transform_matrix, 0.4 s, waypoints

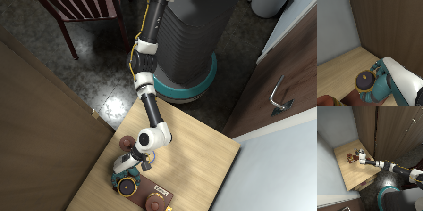R 496 -720 106, 59 -37 -72, -53 -85 0, 45, tips 15 5 124, 15 86 126, 6 44 67, -10 42 59, -21 40 54. Base. Camera 516 -596 1080, -19 15 -97, 59 81 1
matrix: 0.611 -0.528 0.590 0.496 -0.379 -0.849 -0.367 -0.720 0.695 0.000 -0.719 0.106; gripper: 0.045; thumb: 0.015 0.005 0.124; index: 0.015 0.086 0.126; middle: 0.006 0.044 0.067; ring: -0.010 0.042 0.059; little: -0.021 0.040 0.054
base: 0.000 0.000 0.000

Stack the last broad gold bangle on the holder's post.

matrix: 0.611 -0.528 0.591 0.495 -0.379 -0.849 -0.367 -0.720 0.695 0.000 -0.719 0.106; gripper: 0.054; thumb: 0.015 -0.001 0.124; index: 0.015 0.093 0.125; middle: 0.006 0.044 0.068; ring: -0.010 0.041 0.060; little: -0.021 0.040 0.055
